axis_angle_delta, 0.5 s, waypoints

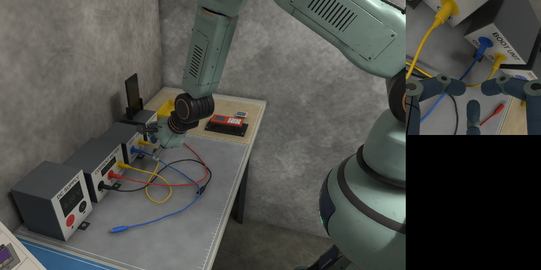R 573 -111 75, 57 -26 -78, 3 -94 34, 23, tips 0 -19 132, 17 10 133, -17 10 132. Base. Camera 210 597 625, 25 -80 -54, -95 -30 0

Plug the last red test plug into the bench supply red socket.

position: -3.2 -13.7 -2.2; rotation: 0.19 0.17 -0.97 23.9; gripper: 2.3; thumb: 0.0 0.1 0.0; index: 0.0 0.0 0.0; middle: 0.0 0.0 0.0
base: 0.0 0.0 0.0
